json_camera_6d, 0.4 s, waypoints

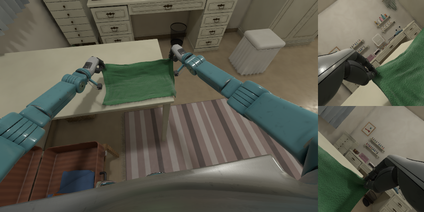R 71 -280 762, -25 -4 97, -33 -94 -12, 0, tips 15 38 125, 21 50 126, 4 47 124. L -314 -209 733, 7 -8 99, -9 99 8, 0, tips 15 -51 120, 22 -54 124, 3 -52 123. Base. Head -10 58. Camera 1391, 0 -53 -85
{"right": {"position": [0.071, -0.280, 0.762], "rotation": [-0.910, 0.350, -0.224, -0.330, -0.936, -0.124], "gripper": 0.000, "thumb": [0.015, 0.038, 0.125], "index": [0.021, 0.050, 0.126], "middle": [0.004, 0.047, 0.124]}, "left": {"position": [-0.314, -0.209, 0.733], "rotation": [0.993, 0.100, -0.059, -0.095, 0.992, 0.084], "gripper": 0.000, "thumb": [0.015, -0.051, 0.120], "index": [0.022, -0.054, 0.124], "middle": [0.003, -0.052, 0.123]}, "base": [0.000, 0.000, 0.000], "head": [-0.173, 1.012]}

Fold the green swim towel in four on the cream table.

{"right": {"position": [0.074, -0.257, 0.747], "rotation": [-0.900, 0.370, -0.230, -0.347, -0.928, -0.134], "gripper": 0.000, "thumb": [0.020, 0.078, 0.102], "index": [0.018, 0.022, 0.110], "middle": [0.005, 0.036, 0.117]}, "left": {"position": [-0.312, -0.186, 0.723], "rotation": [0.990, 0.120, -0.069, -0.114, 0.990, 0.088], "gripper": 0.000, "thumb": [0.020, -0.075, 0.105], "index": [0.019, -0.031, 0.112], "middle": [0.005, -0.044, 0.119]}, "base": [0.000, 0.000, 0.000], "head": [-0.173, 1.011]}
